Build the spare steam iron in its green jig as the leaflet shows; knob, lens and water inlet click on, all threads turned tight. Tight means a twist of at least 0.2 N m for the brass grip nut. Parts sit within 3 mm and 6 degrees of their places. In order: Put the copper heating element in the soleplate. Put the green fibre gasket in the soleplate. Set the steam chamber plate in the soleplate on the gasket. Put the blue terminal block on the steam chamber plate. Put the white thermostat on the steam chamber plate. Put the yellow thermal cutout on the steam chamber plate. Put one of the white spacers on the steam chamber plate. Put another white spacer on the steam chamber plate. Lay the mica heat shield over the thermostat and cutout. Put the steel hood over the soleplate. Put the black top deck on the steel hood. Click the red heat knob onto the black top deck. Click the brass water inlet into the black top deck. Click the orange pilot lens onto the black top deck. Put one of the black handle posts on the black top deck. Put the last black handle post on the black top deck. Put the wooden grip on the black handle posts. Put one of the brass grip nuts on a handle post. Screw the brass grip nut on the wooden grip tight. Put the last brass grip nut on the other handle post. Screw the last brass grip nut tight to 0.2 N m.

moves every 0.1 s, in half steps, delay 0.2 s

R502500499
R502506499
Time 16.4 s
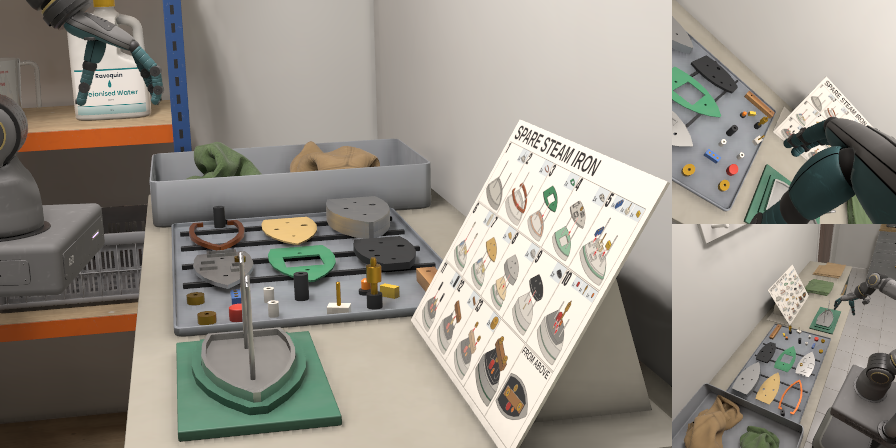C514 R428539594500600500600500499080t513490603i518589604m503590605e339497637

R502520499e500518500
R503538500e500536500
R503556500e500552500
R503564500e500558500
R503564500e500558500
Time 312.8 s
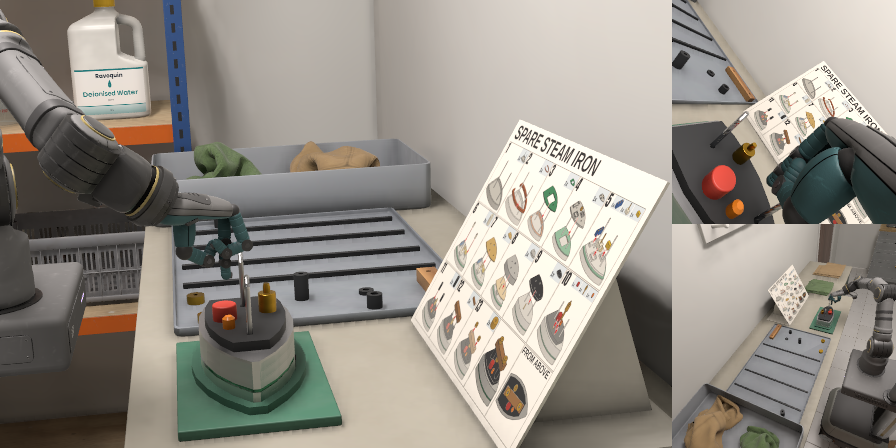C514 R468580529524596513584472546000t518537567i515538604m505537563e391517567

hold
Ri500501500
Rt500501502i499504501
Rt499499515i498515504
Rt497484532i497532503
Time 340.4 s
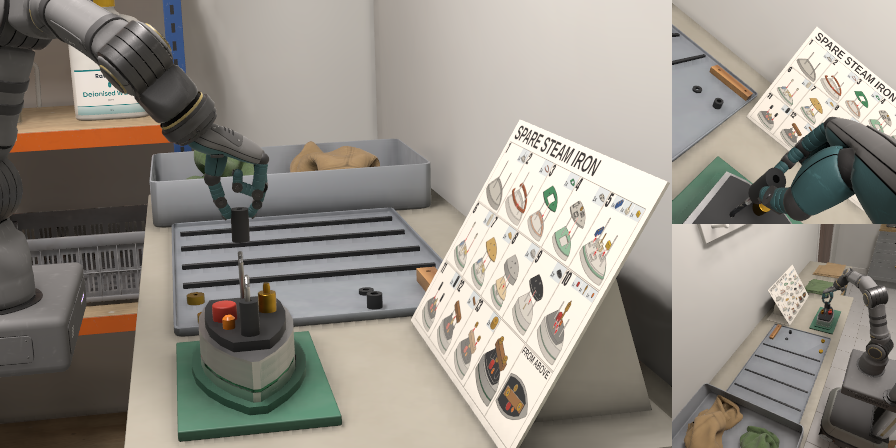C514 R470568547496598518599501515008t513525604i513552605m506538552e399510592

hold
hold
R501500502
hold
Rt500512496
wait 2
R500502500
R500508500
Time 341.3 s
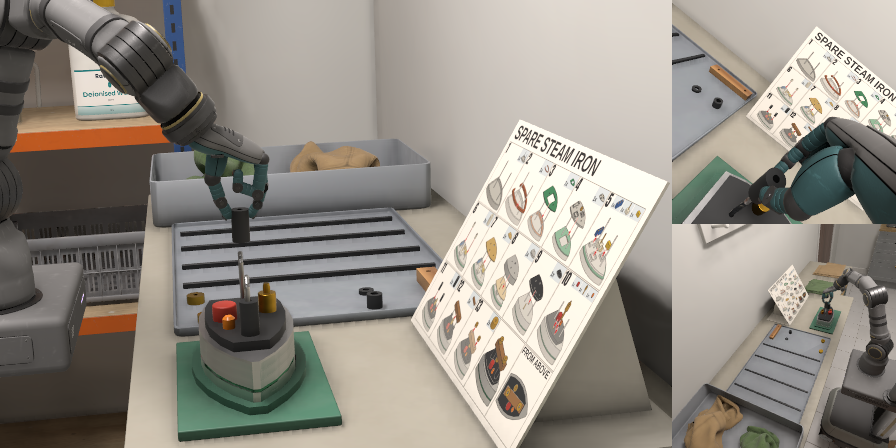C514 R471568547496598518599501515008t513525604i513552605m506538552e399510592

R500512500502500499500
R500514500
R500514500
R500514500
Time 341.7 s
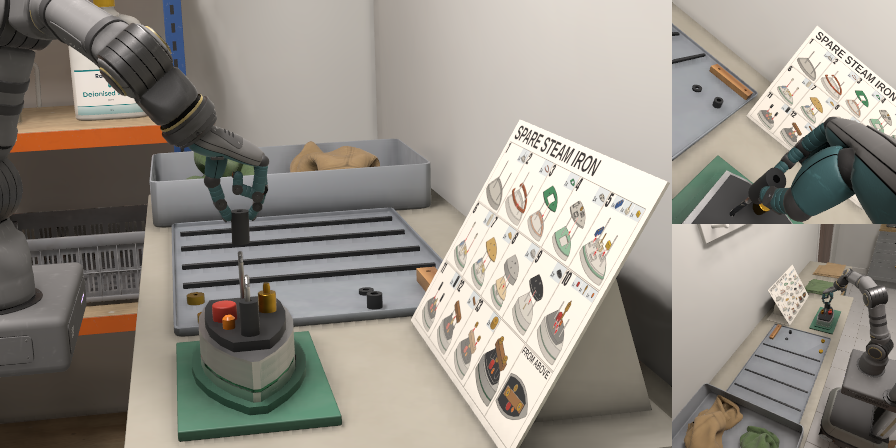C514 R470569547496598518599501515008t513525604i513552605m506538552e399510592

R500514500
R500514500
R500514500
R500516500
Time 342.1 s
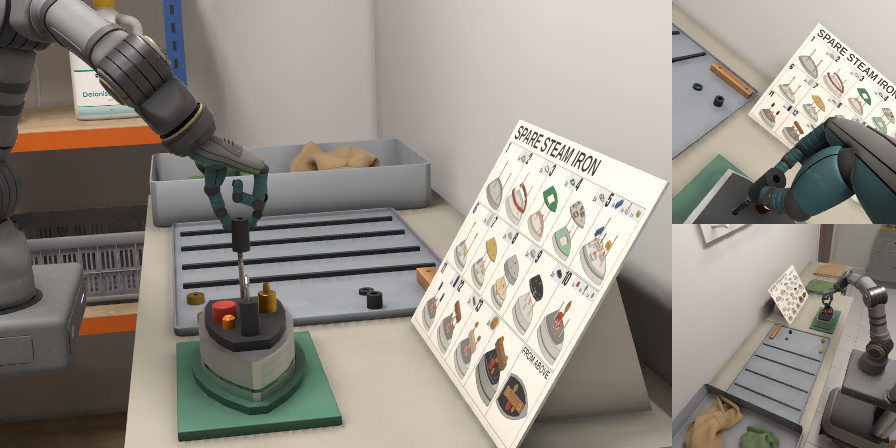C514 R470571547497598518599501515008t513525604i513552605m506538552e399510592

R500516500
R502516499
R503514500
hold
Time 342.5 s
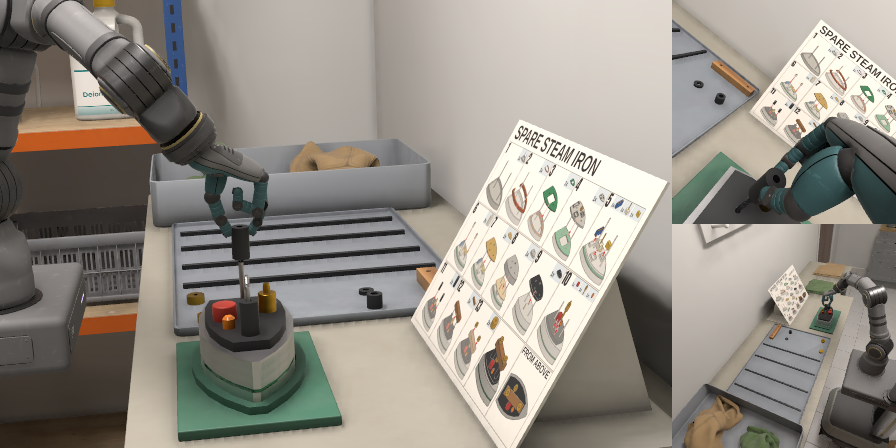C514 R470574547496598519599501515008t513525604i513552605m506538552e400511592

hold
hold
hold
R500506500
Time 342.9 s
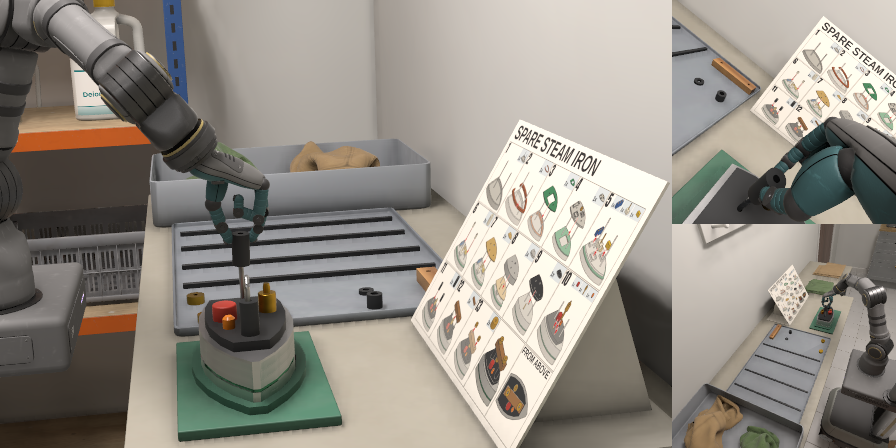C514 R470575547496598518599501515008t513525604i513552605m506538552e400511592

R500512500
R500520500
R502524499
R502528499
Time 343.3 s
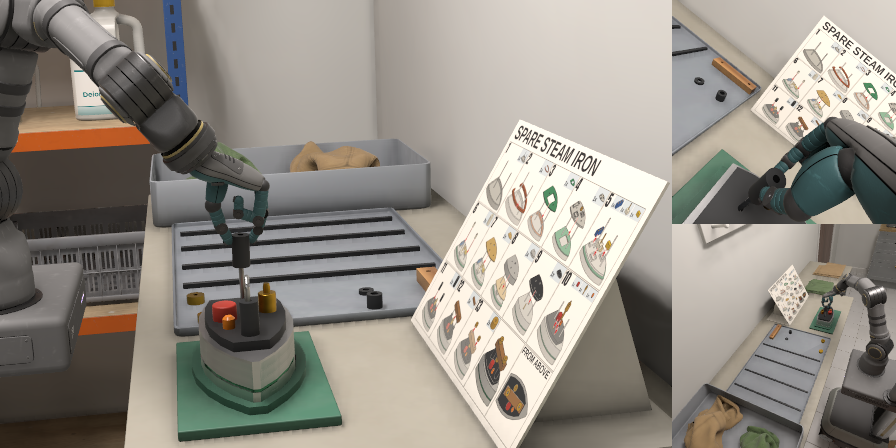C514 R470576547496598518599501515008t513525604i513552605m506538552e400511592

R503532500
R501534502
R501536502
R502536499
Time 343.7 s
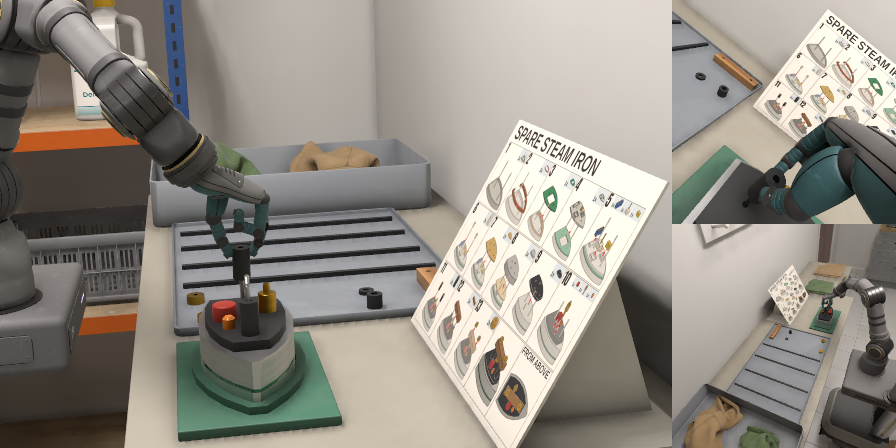C514 R470580547497598518599501515008t513524604i513552605m506538552e402512591

R502534499
R502528499
R501522502
hold
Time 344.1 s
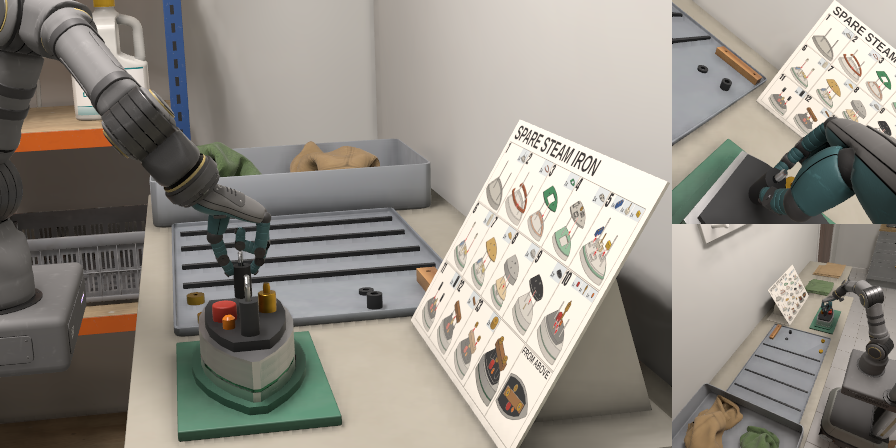C514 R470585547497598519599501515008t513524604i513552605m506538552e403512590

hold
hold
Rt500510498i501492498
Rt500503499i501497499
Rt500499500i500501500
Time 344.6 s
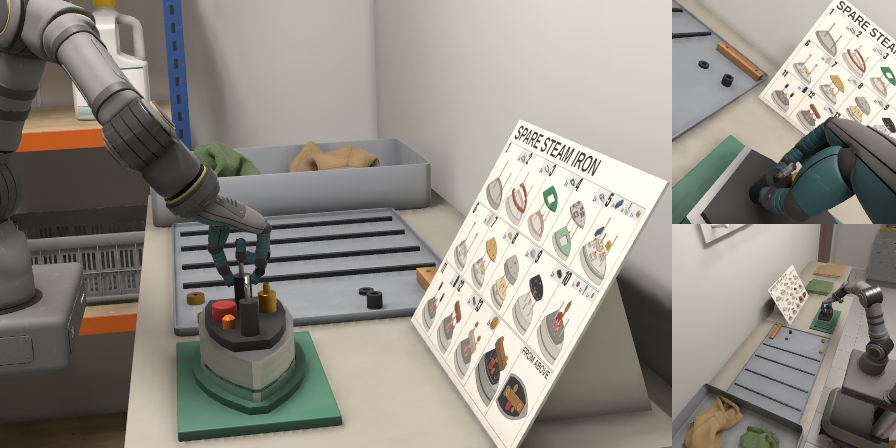C514 R470588547497598518599501515008t513524604i513552605m506538552e404513590

Rt500499500i500501500
Rt500498500i500502500
R502500499t500498500i500502500
Rt500496500i500504500
Rt500497500i500504500m500500501
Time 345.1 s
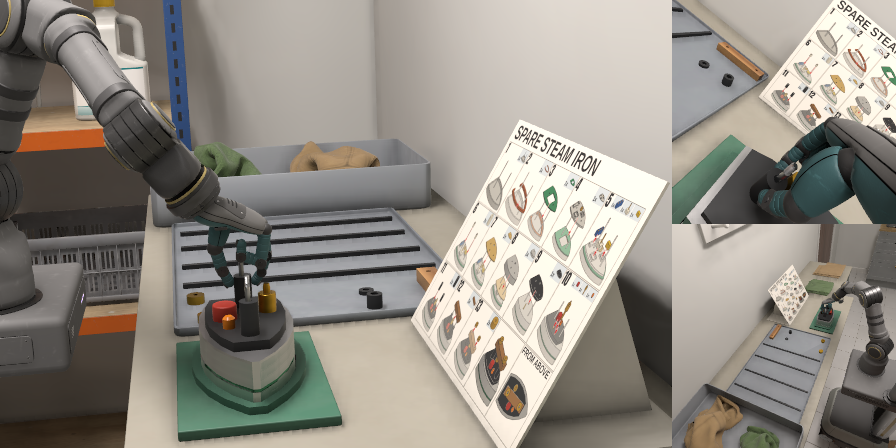C514 R470588547496598518599501515012t513521604i513554605m506538552e404513590

Rt500499500i500504500m500499505
Rm500498506
Rt500500501i500502500m500499506
Rt500499500m499500505
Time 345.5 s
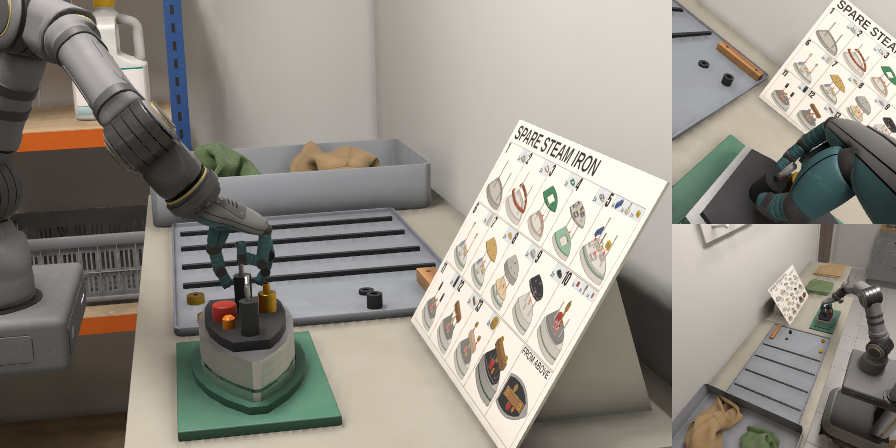C514 R470588547496598518599501515016t513519604i513559605m506537556e404513590

hold
Rm500500503
hold
hold
R501486502
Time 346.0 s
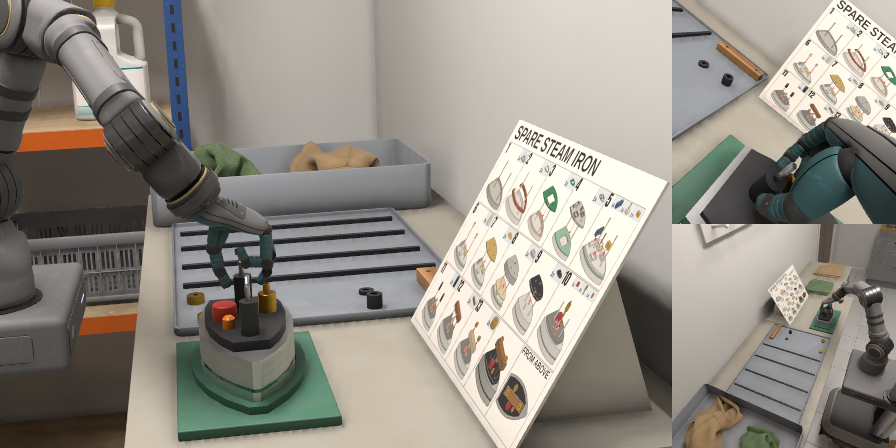C514 R470588547497598518599501515017t513518604i513560605m505536562e404513590

R501470502
R507446505
R513432513
R529430528497500500500
R542438541494500499500
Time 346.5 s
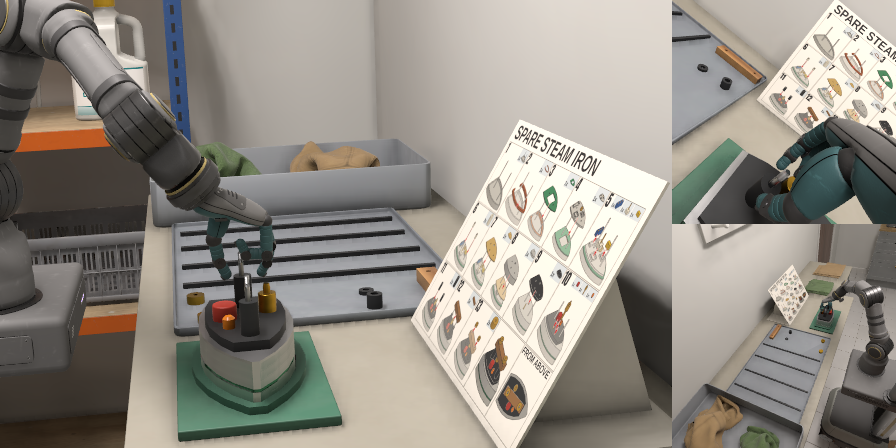C514 R471585547497598518599501515017t513518604i513560605m506536563e403512591

R549458546
R545474544496500498500
R531488529
hold
